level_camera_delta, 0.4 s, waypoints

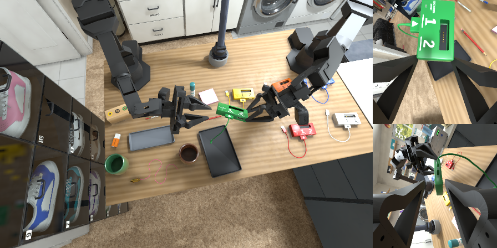R 47 476 225, 96 25 9, -18 85 -50, 33. L 192 516 231, -72 65 -26, 23 57 79, 54. Camera 748, -2 93 37, 100 3 0

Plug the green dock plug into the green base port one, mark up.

R423471513499500500533 L500500500500500500496
